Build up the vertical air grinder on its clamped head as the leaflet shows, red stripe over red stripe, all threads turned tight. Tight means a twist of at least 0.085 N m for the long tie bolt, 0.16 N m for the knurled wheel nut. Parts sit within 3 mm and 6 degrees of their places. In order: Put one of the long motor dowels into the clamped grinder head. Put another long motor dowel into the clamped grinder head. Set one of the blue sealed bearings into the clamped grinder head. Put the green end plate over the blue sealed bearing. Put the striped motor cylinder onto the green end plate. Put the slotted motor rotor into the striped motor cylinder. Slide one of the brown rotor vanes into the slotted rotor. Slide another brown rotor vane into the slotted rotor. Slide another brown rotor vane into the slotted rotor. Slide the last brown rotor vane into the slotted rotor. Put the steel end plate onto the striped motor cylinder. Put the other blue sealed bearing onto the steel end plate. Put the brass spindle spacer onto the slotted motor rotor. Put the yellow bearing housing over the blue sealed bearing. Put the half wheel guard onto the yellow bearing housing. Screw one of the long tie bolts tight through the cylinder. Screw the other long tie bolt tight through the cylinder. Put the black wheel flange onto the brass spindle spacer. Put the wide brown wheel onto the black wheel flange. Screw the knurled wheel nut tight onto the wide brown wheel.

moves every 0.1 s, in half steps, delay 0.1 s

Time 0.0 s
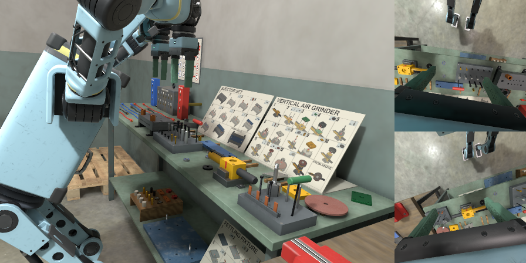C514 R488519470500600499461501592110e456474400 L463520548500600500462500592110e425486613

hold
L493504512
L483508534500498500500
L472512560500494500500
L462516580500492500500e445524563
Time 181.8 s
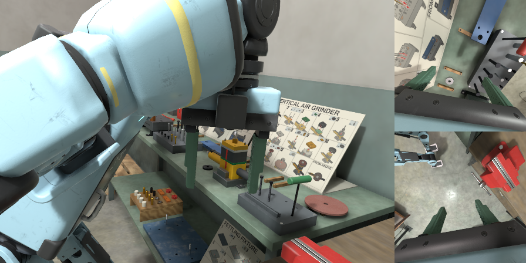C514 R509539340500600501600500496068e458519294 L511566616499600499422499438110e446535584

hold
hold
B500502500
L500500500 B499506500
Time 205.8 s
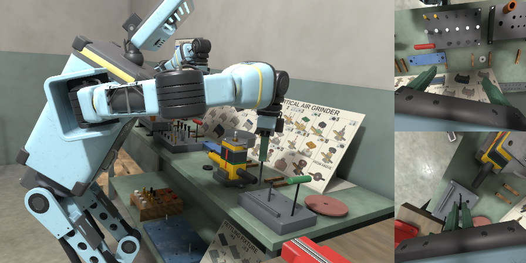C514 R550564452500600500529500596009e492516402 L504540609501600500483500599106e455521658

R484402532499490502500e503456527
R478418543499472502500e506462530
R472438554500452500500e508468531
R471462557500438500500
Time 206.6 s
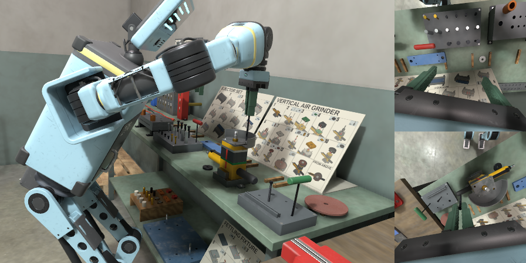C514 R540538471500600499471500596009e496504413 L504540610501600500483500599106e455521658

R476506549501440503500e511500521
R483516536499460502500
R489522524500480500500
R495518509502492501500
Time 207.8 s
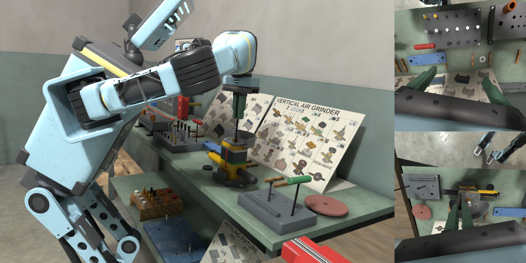C514 R535543483501600499432501573009e499506418 L504540610501600500483500599106e455521658

R500502500
R500504500
R500508500
R500510500
R500510500
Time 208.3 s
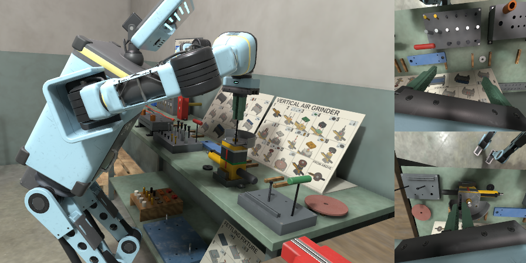C514 R535545483501600499432501573009e499507417 L504540610501600500483500599106e455521658

R500510500
R500510500
R500510500
R500510500
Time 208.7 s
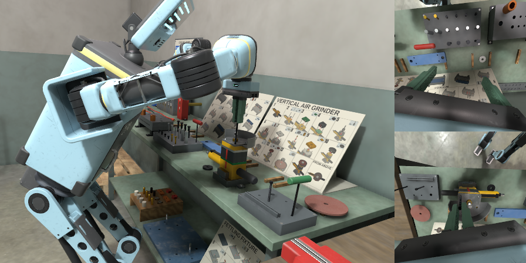C514 R535547483501600499432501573009e499508417 L504540610501600500483500599106e455521658

R500510500
R500510500
R500510500
R500510500
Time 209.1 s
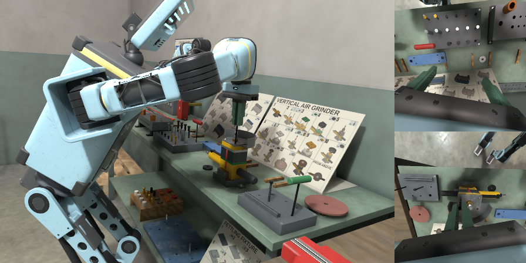C514 R535549483501600499432501573009e500509417 L504540610501600500483500599106e455521658

R499510502
R499510502
R500510500
R498510499
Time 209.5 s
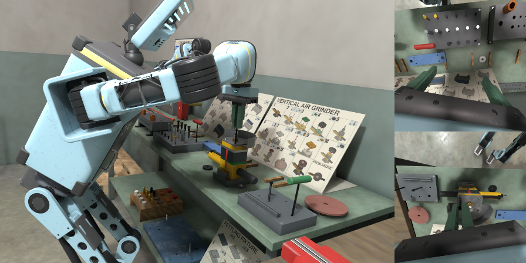C514 R535551483501600499432501573009e500510417 L504540610501600500483500599106e455521658

hold
hold
hold
R502516501
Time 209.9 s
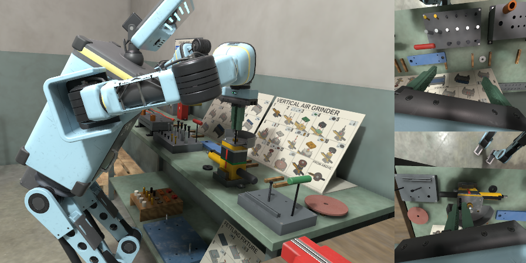C514 R535552483501600499432501573009e500511416 L504540610501600500483500599106e455521658

R502530501
R501534498
R499526497
R500514500
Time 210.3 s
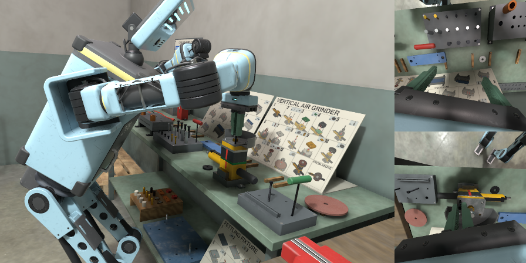C514 R535558483501600499432501573009e500513416 L504540610501600500483500599106e455521658

R500504500
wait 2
R500502500
R500506500
R500510500
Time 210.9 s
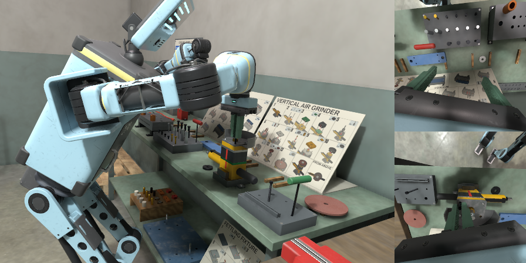C514 R535559483501600499432501573009e501514415 L504540610501600500483500599106e455521658

R500510500
R500508500
R500508500
R500508500
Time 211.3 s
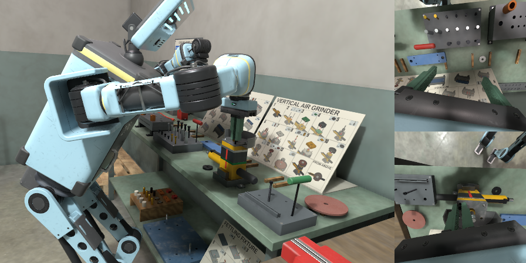C514 R535561483501600499432501573009e501515415 L504540610501600500483500599106e455521658

R500510500
R500510500
R500510500e499494502
R500500500500500500500e499500497
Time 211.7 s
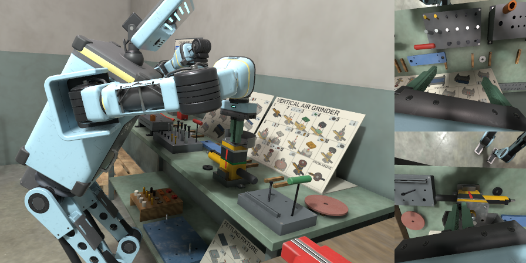C514 R535563482501600499432502574009e501516415 L504540610501600500483500599106e455521658

R500496500
hold
hold
hold
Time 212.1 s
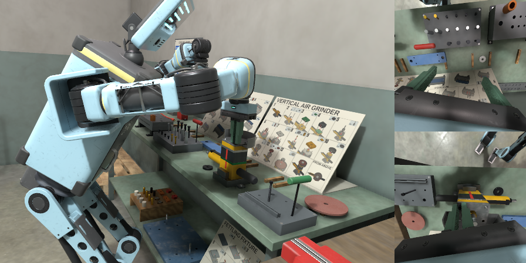C514 R535564482501600499432502574009e501517415 L504540610501600500483500599106e455521658

hold
R499500502502546501500
R499502502503594499500
R500500500501614498500
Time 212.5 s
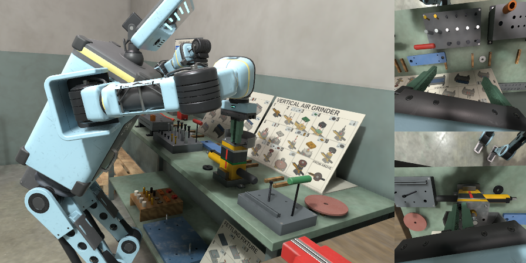C514 R535563483501600499443501582009e501516415 L504540610501600500483500599106e455521658

R499500502501614498500e496482501
R500500500501614496500
R500500500501614496500
R500500500501614496500e496484501
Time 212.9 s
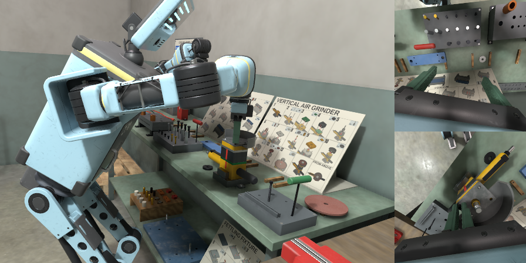C514 R535563483501600499524501597009e500513415 L504540610501600500483500599106e455521658

R500500500501614496500
R500500500503614497500
R500500500503616497500e495482502
R500500500501616496500
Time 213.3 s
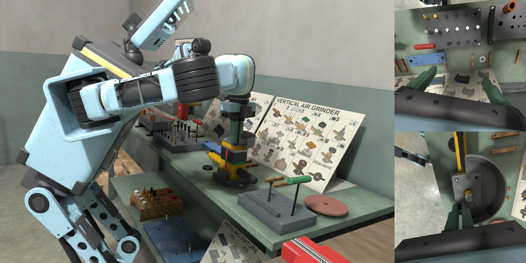C514 R535563483501600499589500546009e499511415 L504540610501600500483500599106e455521658

R499498502501614496500
R500498500501614496500
R500500500501614496500e492476504
R500500500501616496500
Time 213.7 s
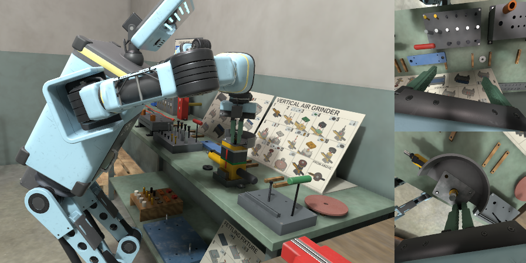C514 R535563483501600499593499463009e498507416 L504540610501600500483500599106e455521658

R500500500501614496500
R500500500501614496500
R500500500501614496500e493478506
R500500500501616498500
